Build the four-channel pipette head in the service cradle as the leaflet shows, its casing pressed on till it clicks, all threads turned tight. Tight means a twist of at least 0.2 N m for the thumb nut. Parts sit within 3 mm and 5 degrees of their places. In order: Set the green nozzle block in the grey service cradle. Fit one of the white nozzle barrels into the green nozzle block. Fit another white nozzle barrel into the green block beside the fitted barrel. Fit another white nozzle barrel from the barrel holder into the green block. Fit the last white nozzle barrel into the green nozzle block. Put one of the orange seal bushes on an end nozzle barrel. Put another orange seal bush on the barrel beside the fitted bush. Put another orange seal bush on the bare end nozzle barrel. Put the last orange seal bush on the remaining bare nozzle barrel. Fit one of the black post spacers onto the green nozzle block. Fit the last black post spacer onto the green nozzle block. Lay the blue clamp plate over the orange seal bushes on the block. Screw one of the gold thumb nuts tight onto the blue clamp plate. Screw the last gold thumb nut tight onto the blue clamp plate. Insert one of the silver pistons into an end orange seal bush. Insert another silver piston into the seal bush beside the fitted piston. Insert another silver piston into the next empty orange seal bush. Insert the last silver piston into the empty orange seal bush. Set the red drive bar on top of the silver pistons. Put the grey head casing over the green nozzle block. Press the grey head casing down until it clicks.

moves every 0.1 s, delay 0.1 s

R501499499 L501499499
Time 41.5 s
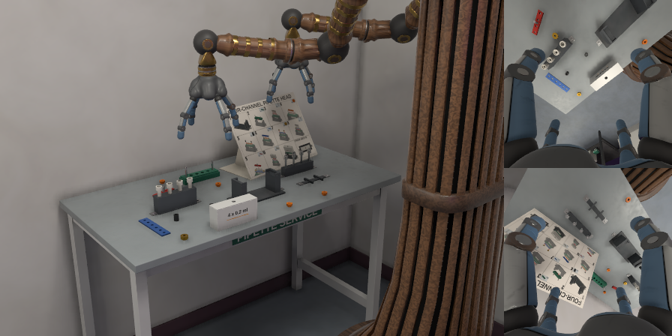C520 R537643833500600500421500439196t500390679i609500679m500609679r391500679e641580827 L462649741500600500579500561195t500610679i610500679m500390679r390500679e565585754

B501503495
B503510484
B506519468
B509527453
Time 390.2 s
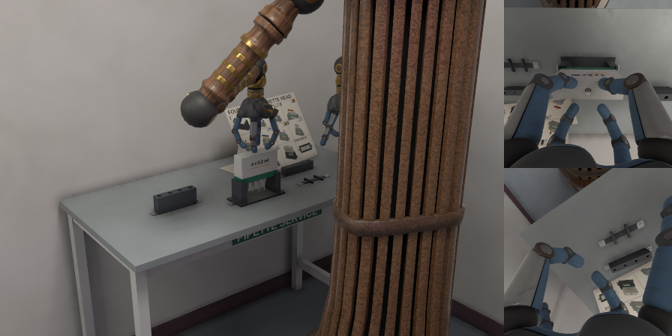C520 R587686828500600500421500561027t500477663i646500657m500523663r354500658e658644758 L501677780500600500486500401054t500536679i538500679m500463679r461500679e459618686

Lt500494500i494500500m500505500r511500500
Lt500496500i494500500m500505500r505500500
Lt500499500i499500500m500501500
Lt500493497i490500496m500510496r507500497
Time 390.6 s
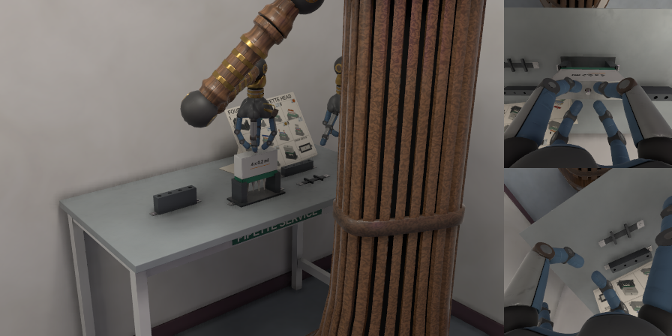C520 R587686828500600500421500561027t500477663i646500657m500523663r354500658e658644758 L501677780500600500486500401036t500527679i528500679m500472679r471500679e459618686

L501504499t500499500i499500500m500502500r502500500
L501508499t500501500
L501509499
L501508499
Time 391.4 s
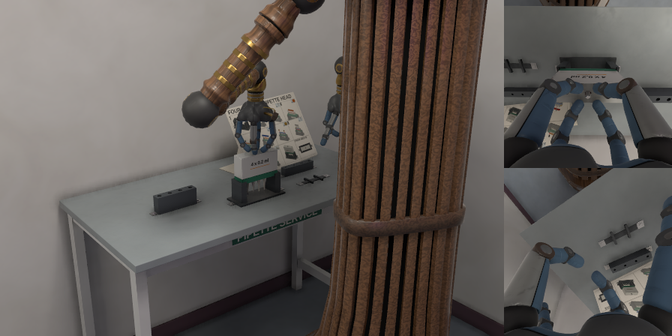C520 R587686828500600501421500561027t500477663i646500657m500523663r354500658e658644758 L501680780500600501486501401032t500526678i526500678m500474678r473500678e460618685

Lt500498499i495500498m500505498r505500498
Lt500492496i488500494m500513494r513500494
Lt500487494i481500490m500520490r520500490
L501508501t500485493i480500488m500521488r520500488
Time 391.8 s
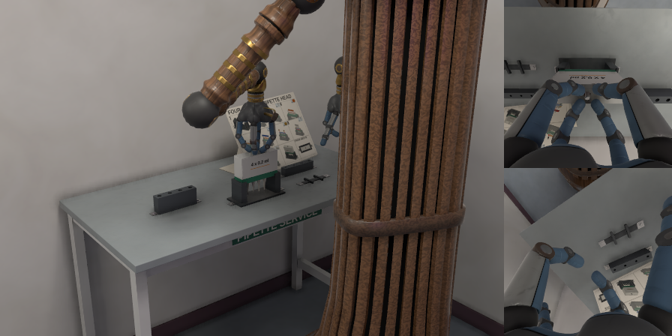C520 R587686828500600500421500561027t500477663i646500657m500523663r354500658e658644758 L501681780500600499486499401015t500520674i515500673m500485673r485500673e460618685

L502504501t500489495i485500491m500515491r515500491
L502492500t500503501i499499498m500500498r501500498e497497500
L502479500t500521505i520499505m500478505r479500505e495496502
L503463496t500533507i535499508m500463508r464500508e495496504
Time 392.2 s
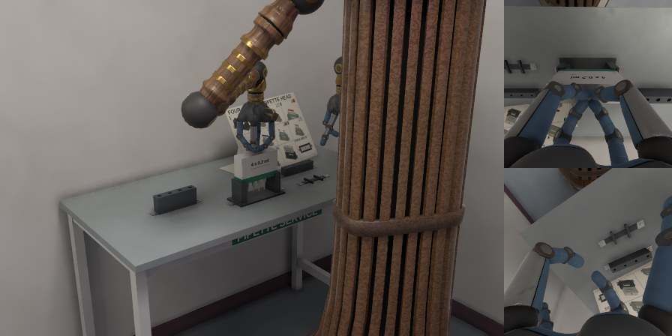C520 R587687829500600500421500561027t500477663i646500657m500523663r354500658e658645758 L501678781500600500486500401015t500521674i516500671m500486671r485500671e459618686

L506454492t500529505i534500508m500465508r465500508e493494506
L511454486e482482509
L514459483i509500501r491500501e482482508
L513467484e491491506
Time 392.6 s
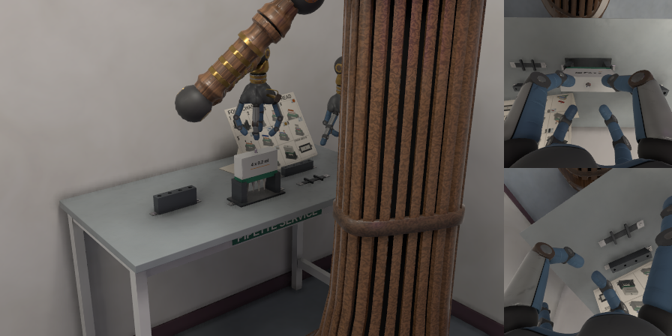C520 R587686828500600500421500561027t500477663i646500657m500523663r354500658e658644758 L505659775500600501486501401078t500549679i548500679m500452679r451500679e454612688

L510476488e498498505
L506487493e499500504
hold
hold
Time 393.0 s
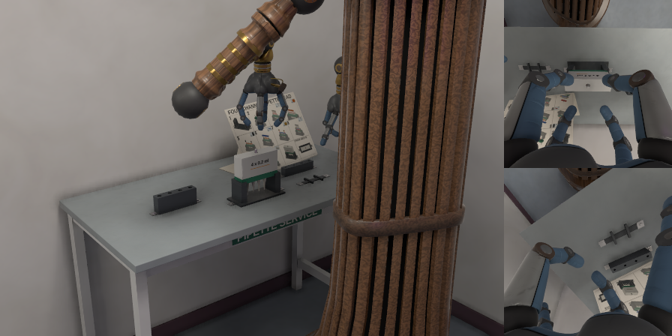C520 R587686828500600500421500561027t500477663i646500657m500523663r354500658e658645758 L507653772500600501486501401079t500550679i550500679m500451679r450500679e453612688

hold
hold
hold
hold
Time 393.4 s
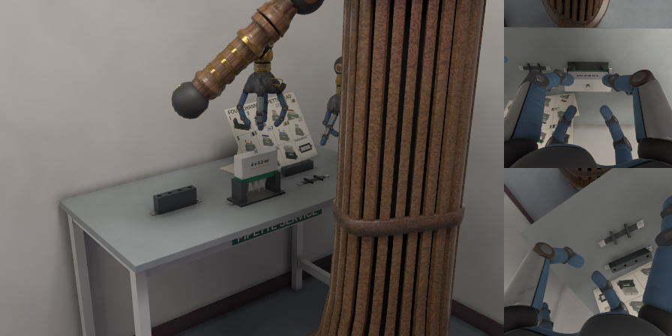C520 R587686828500600500421500561027t500477663i646500657m500523663r354500658e658645758 L507653772500600500486500401079t500550679i550500679m500451679r450500679e453612689

hold
hold
hold
hold
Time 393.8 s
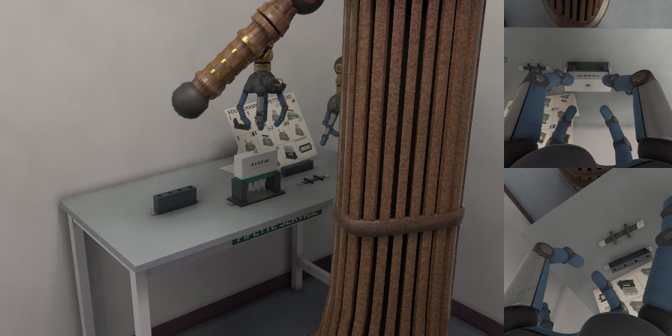C520 R587686828500600500421500561027t500477663i646500657m500523663r354500658e658645758 L507653772500600500486500401079t500550679i550500679m500451679r450500679e453612689

hold
hold
hold
hold
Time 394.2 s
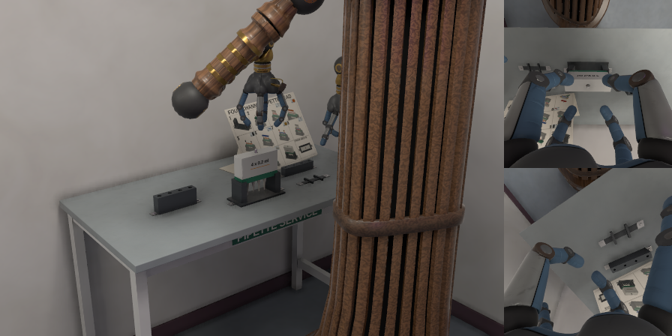C520 R587686828500600500421500561027t500477663i646500657m500523663r354500658e658645758 L507653772500600500486500401079t500550679i550500679m500451679r450500679e453612689

done
